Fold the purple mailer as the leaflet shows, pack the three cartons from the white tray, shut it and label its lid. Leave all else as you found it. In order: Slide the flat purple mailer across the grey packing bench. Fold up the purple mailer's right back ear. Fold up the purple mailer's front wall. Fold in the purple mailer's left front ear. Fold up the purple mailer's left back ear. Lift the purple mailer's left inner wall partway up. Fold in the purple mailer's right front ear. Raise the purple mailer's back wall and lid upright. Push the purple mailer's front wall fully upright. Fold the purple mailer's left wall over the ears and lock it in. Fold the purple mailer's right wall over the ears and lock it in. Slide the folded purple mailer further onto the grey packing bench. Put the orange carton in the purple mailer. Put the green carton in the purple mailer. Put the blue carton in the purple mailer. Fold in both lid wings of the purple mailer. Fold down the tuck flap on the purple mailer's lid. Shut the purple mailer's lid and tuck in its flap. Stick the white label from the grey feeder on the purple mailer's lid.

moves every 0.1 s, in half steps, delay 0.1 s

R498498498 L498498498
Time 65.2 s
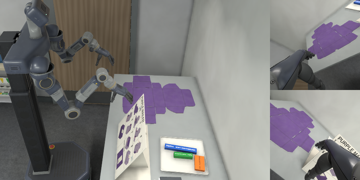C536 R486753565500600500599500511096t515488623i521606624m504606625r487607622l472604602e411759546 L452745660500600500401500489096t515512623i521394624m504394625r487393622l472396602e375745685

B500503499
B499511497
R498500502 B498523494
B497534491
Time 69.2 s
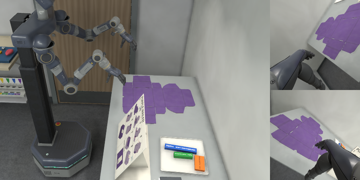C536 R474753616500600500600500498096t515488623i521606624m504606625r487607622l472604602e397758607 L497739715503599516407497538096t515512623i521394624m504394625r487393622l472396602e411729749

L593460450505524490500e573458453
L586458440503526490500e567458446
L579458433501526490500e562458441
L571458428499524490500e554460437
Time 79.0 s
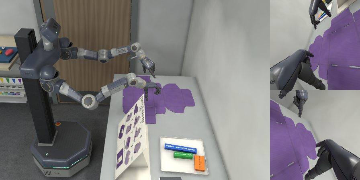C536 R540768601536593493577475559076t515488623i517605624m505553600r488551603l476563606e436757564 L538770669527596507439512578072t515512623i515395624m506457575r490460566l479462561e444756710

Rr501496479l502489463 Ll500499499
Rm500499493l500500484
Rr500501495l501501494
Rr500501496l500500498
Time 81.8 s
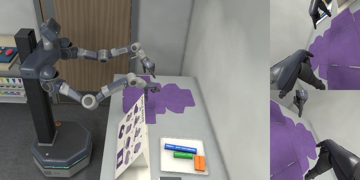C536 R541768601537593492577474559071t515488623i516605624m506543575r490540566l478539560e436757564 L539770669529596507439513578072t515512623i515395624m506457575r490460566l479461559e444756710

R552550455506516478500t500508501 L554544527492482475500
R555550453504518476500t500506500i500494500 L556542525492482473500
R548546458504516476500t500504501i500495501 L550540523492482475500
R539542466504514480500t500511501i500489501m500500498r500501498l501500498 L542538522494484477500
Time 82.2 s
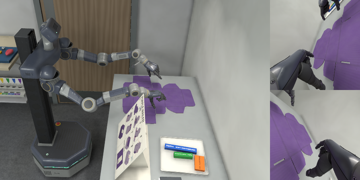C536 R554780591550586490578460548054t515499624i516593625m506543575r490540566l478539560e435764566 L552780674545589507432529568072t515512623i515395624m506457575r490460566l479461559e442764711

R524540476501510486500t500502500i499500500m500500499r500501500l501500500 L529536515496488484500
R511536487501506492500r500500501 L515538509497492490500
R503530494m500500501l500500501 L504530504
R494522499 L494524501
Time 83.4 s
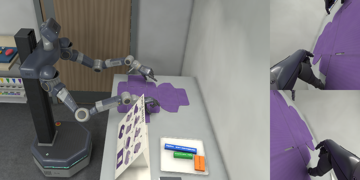C536 R538790591556582487574458553048t512505624i515592625m506543574r490540566l479539560e422782558 L538790680553584509433535566070t513510624i515395624m506457575r490460566l479461559e429786720

R411510528491486509500t508490499 L420508519506506505500t506506498
R409510528491486509500e460524476 L418508516506506505500
R411512526491486509500t509491499 L418508516505506507500
R413512526491486509500t509492499 L420508517505506507500
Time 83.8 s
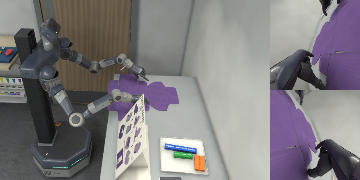C536 R522791596554583487570465562051t512502624i515592625m506543574r490540566l479539560e415786554 L523791684552584511435531570073t515514622i515395624m506457575r490460566l479461559e421792725

R417512524491488509500t510492500 L428508515506506505500
R426512523493490507500 L434508514506504505500t504502500
R438510518495490508500t511493500 L443506513504504504500t505501500
R448510515495492508500 L453506510502504502500
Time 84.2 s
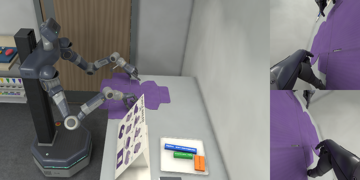C536 R506792601552584486565472571052t512500624i515592625m506543574r490540566l479539560e408791551 L508792687551585513438526574072t514513623i515395624m506457575r490460566l479461559e413799728

R461510510497496506500t512495499 L467506507502502502500
R473510508500498504500t512495499 L480506504
Rt513495499 L490506503500500502500
R492508503t514495499 L494504501
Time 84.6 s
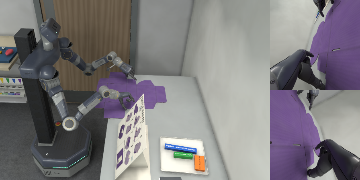C536 R500792602550585485563476574052t512501624i515592625m506543574r490540566l479539560e405792550 L503792688550585513439524575071t514512623i515395624m506457575r490460566l479461559e409801728

Lt506503499
Rt514496499
Rt514496500 Lt507503499
hold
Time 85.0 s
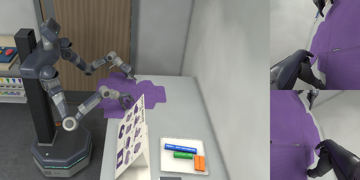C536 R500792602550585485563476574052t513501624i515592625m506543574r490540566l479539560e405792550 L503792688550585514439524575072t515512623i515395624m506457575r490460566l479461559e409801728

Lt507502499
hold
R496508504t514497499 L498504502t507502498
R500508504 L502504500t505503498 B498500500
R504508504t514497500 L508504501t501503498 B495500500
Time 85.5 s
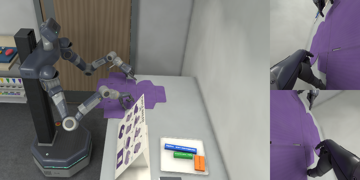C536 R500792602550585485563476574052t513501624i515592625m506543574r490540566l479539560e405792550 L503792688550585513439524575073t516513622i515395624m506457575r490460566l479461559e409801728

R507508507t513498500e506496501 L510502501t502503499 B493499500
R511508507t513499500 L512502503t497501499 B491499500
R514508505 L518502502t502502499 B490499500
R518508506 L522502504t502502499 B489499500
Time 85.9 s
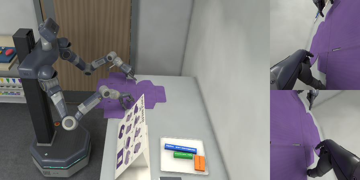C536 R500792602550585485563477574052t513501624i515592625m506543574r490540566l479539560e404790549 L502792688550586513439524575073t515514621i515395624m506457575r490460566l479461559e407800728

R521508508t513499500 L524500504t504502499 B487499500
R523508508 L526502502t501501499 B486499500
R524508506 L528502503t503502499 B485498500
R526508506 L528500503 B485498500
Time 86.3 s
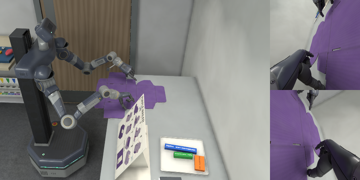C536 R500792602550585485563477574051t514501624i515592625m506543574r490540566l479539560e401787550 L503792688550586513438524575074t515515620i515395624m506457575r490460566l479461559e404797728

R526508506 L528500503t499501500 B485499500
R526508506t513499500 L530500505 B485499500
R525508508t513500501 L528500505t502500500 B485498500
R523508508 L526500502 B486498500
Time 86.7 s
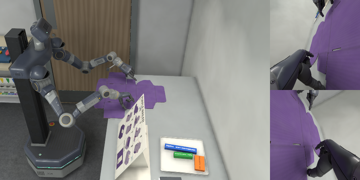C536 R499792602550585485563477574051t514502624i515592625m506543574r490540566l479539560e400785551 L502792688550586513438524575075t514516620i515395624m506457575r490460566l479461559e402794727

R522508506 L524500502t504500500 B487499500
R520508506 L522500502 B488499500
R518508506 L520500502t502500500 B489499500
R514508505 L516500501t503500500 B491499500
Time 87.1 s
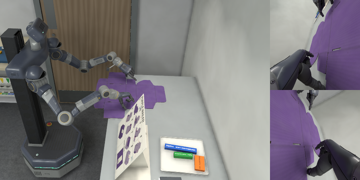C536 R499792602550585485563477574050t514503625i515592625m506543574r490540566l479539560e397783553 L502792688550586513438524575075t515515620i515395624m506457575r490460566l479461559e400791726

R510508505 L512500501 B493499500
R505510507t512498499 L508500501t499499500 B495500500
L504500500
R497510506t513498499 L502500500t502499501 B499500500
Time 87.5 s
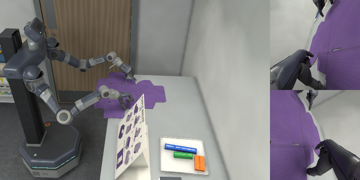C536 R499792602550585485563476574050t515503625i515592625m506543574r490540566l479539560e396781554 L502792688550586513438524575075t514515620i515395624m506457575r490460566l479461559e398790725

hold
Rt513498500 Lt503499501
Lt504499501
hold
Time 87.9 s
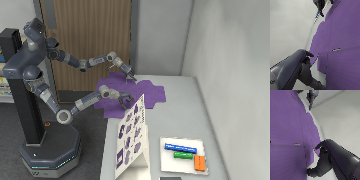C536 R499792602550585485563477574051t514502624i515592625m506543574r490540566l479539560e396781554 L502792688550586513438524575075t515515621i515395624m506457575r490460566l479461559e398789725

Lt502498500
Lt504498500
Lt503498500
hold
Lt503499501
R498500500500500500500 L498498500500500500500
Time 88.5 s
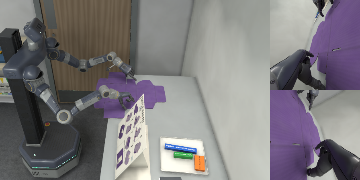C536 R499792602550585485563477574051t514502624i515592625m506543574r490540566l479539560e396781554 L502792688550586513438524575074t515514620i515395624m506457575r490460566l479461559e398789725

Lt501500500
L500500500t498500500
Rt508499500 Lt503500500
Lt503500500
R498502502t501502499i500497498 L498494498500500502500t501499500
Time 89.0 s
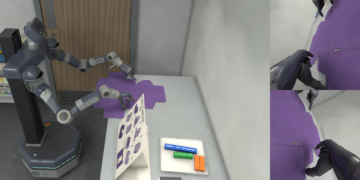C536 R500791602550585484562477575051t519502625i515592625m506543574r490540566l479539560e396781554 L502792688550586514438524575075t515515620i515395624m506457575r490460566l479461559e398789725

R507498495t498504500i501496500r500500499 L494474479497504514500t502499500
R517494486t497513500i501488501m500500498r500500497l500501498 L486456460496506526500t500499501
R524494480504502500500t498524499i502478499m500500497l501500497 L463466440495506530500t500498502
R524496482t499522498i501479497m500500497r500500497l501500497 L441488426495508532500t497498502
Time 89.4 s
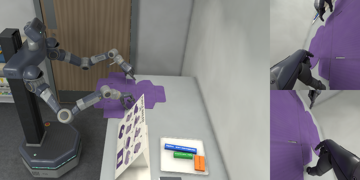C536 R503791600550586485563477574039t517509624i516583625m506544573r490540565l479539559e397780554 L500787682538592510438517577074t516514621i515395624m506457575r490460566l479461559e404783724

R517500492500498502500t499491498i499508494m500500502r500500502l500500502 L433498423495508534500t498499501
R508506499495494506500t499486493i499514492 L435500426495508534500t502499501
R506512501495494508500i499512493 L440508432495508532500
R508512503495494506500t500500489i500501492 L449518443495506528500t501500500
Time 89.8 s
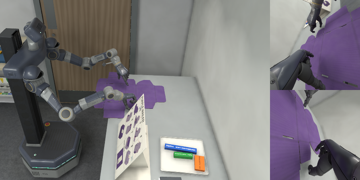C536 R506792598547587485562479576037t516511620i515582618m506543574r490540566l479539560e400777555 L485787665514599505440505580072t516513623i515395624m506457575r490460566l479461559e408780718

R506510503497494506500t500504491i500497493 L467532467497504516500t498500500
R504512500497496506500t500505491i500496493 L485542487t498500500
R502518502498498504500t500505497i500497500m500500499l500500499 L496538498
R499522506t500510497i501492499m500500497r500500497l500500497 L498528500500500500500
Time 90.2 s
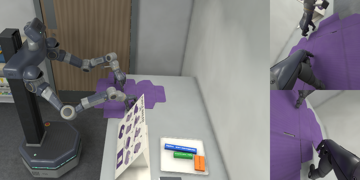C536 R508795598544589485560484578032t516514609i516579609m506544574r490540566l479539560e402775557 L479795658504600503442500581072t515513623i515395624m506457575r490460566l479461559e408782714

R499514510t500502500i500498499m500500499r500500499l501500500 L498518502
R499504514t500504499i501495496m500500498r500500498l501500499
R501496512t501495499i500504498m500500502r500500502l500500501 Li501500500
R501486508l500500501 Lt502498501
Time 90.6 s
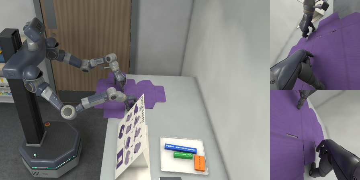C536 R507798600543589485560484578025t514519608i516574607m506544572r490540564l479539558e403775559 L478795658505600503442501581073t514514622i514394623m506457575r490460566l479461559e407783714

R499472508t502496499 Li502500500
R499464510t502498499 Lt502497501
R498458518
R499456528e516472505 Lt502496501
